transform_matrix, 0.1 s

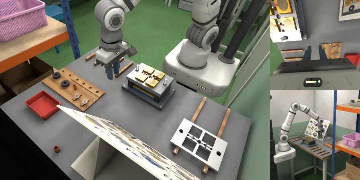R 499 -172 110, 0 0 -100, 100 1 0, 26. Camera 850 153 545, -57 -36 -74, -58 81 6
matrix: -0.010 1.000 -0.003 0.499 1.000 0.011 0.003 -0.172 0.003 -0.003 -1.000 0.110; gripper: 0.026

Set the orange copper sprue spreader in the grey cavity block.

matrix: -0.010 1.000 -0.001 0.529 1.000 0.010 -0.001 -0.218 -0.001 -0.001 -1.000 0.105
